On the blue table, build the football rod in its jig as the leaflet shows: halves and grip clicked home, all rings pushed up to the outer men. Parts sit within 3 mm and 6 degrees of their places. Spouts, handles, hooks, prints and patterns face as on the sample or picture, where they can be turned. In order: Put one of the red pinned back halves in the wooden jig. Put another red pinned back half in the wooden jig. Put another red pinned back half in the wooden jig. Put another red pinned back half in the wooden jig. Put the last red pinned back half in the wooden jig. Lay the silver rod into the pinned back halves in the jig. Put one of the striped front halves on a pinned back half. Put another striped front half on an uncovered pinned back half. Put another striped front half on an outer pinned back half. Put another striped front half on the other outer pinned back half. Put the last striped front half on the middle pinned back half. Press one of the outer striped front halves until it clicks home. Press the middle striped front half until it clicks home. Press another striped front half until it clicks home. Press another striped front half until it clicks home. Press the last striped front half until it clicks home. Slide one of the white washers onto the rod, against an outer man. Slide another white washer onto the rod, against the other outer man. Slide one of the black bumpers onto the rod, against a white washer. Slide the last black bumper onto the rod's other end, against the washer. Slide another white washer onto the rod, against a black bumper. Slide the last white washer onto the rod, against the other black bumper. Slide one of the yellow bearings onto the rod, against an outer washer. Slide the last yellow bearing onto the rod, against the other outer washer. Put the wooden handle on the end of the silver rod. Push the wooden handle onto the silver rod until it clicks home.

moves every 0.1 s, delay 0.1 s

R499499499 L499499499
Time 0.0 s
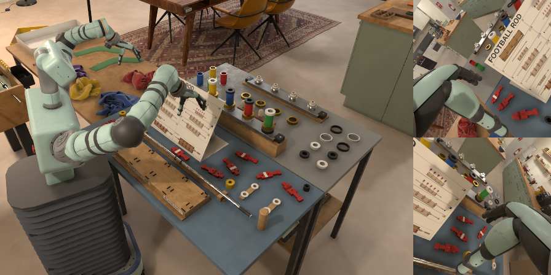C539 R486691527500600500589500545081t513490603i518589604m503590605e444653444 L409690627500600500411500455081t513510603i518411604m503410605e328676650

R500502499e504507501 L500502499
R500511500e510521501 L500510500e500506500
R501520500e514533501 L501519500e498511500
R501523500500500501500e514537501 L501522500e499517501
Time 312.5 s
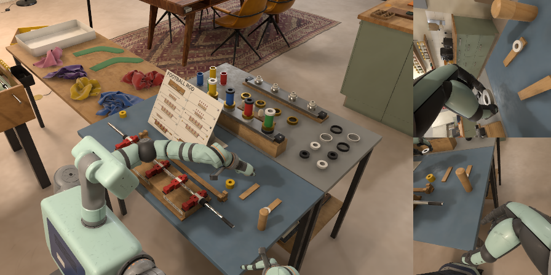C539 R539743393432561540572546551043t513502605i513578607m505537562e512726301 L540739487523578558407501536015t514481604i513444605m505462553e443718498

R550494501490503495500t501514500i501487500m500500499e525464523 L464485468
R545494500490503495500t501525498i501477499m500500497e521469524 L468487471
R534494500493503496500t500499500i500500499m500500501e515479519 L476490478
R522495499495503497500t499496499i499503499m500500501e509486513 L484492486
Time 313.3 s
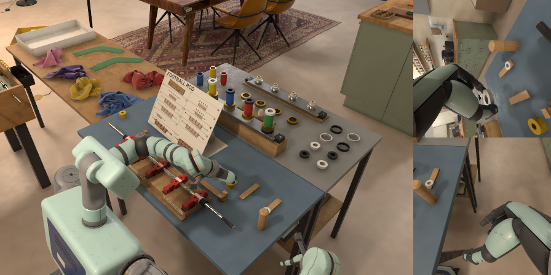C539 R565741393439572532578549539035t512506605i513572606m505537562e524707314 L523732472523578558407500536015t514481604i513444605m505462553e439716503

B500501500
B501507500
B503516500
B505527500
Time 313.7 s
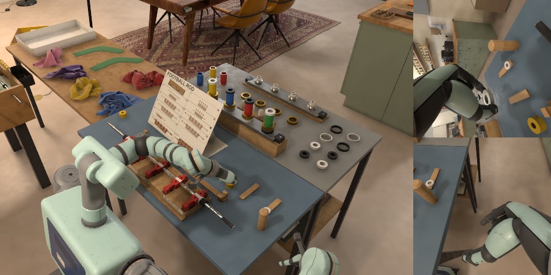C539 R563741395439572533578548539037t512505605i513573606m505537562e522707316 L522732473522578558407500536015t514481604i513444605m505462553e437716506

B507537500
B508545500
L497498501 B510552500
B511558500
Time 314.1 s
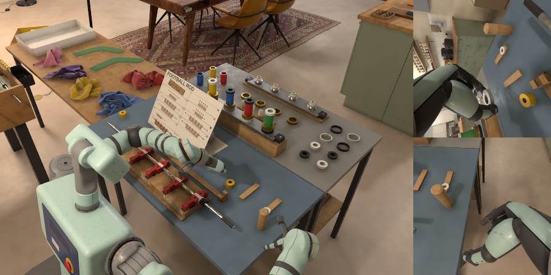C539 R554741410439573532579548539037t512505605i513573606m505537562e515707328 L512732489523578558407500536015t514481604i513444605m505462553e429716517

B511562500
B511564500
B512565500
R498498499 Lt500489498 B512564500
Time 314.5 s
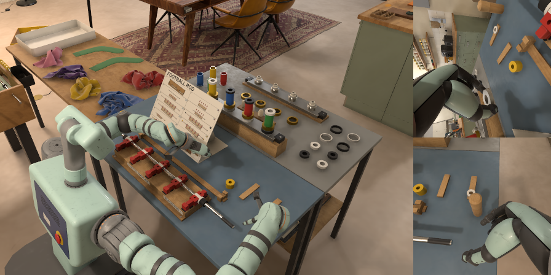C539 R539741433439573532579548539037t512505605i513573606m505537562e500707350 L497732512523578558407500536015t514481604i513444605m505462553e415716540

B511561500
B511557500
B510551500
B508544500
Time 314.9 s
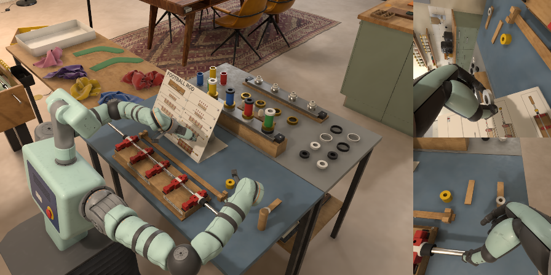C539 R524741456439573532579548539037t512505605i513573606m505537562e485707374 L483732534523578558407500536015t514481604i513444605m505462553e400716563

B506535500
B504526500
B503516500
hold
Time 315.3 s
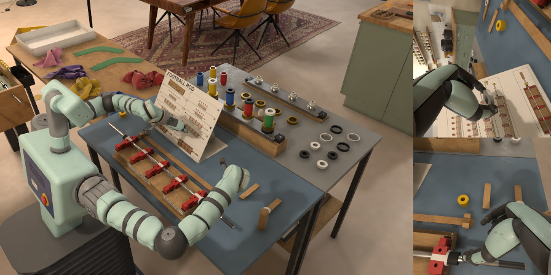C539 R516740469440573532579548538037t512505605i513573606m505537562e476707387 L474732547523578558407501536015t514481604i513444605m505462553e391716576

hold
hold
hold
hold
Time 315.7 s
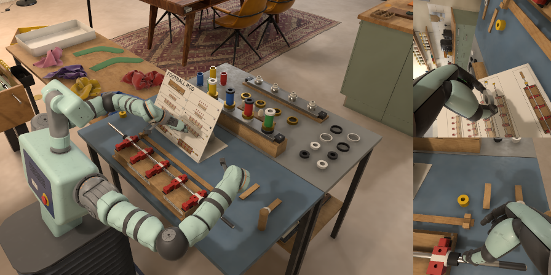C539 R517741468439572533578548539037t512505605i513573606m505537562e476707389 L475732546523578558407500536015t514481604i513444605m505462553e391716578

hold
hold
hold
hold
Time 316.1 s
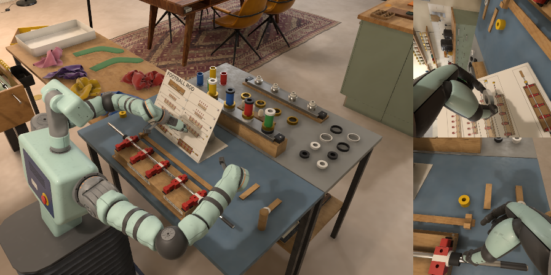C539 R516741469439573532579548539037t512505605i513573606m505537562e476707389 L474732547523578558407500536015t514481604i513444605m505462553e390716578

R502500500497501499500
R507502500493502497500
R512504500489503495500
R516507501486505494500
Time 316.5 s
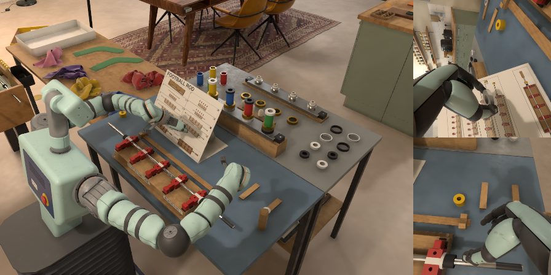C539 R519742468442576528580549534037t512505605i513573606m505537562e477707390 L475732547523578558407500536015t514481604i513444605m505462553e390716578

R518508501484505493500
R518507501484505492500
R518507501484505492500
R518507501484505492500
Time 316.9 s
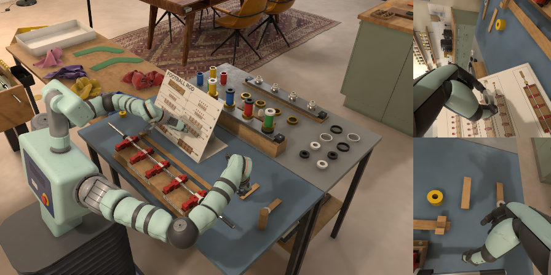C539 R528746468451586513587546516037t512505605i513574606m505537562e483710399 L475732547523578558407500536015t514481604i513444605m505462553e390716578

R517508502483505493500
R517508502483505493500
R518508502484505492500
R518508501484505492500
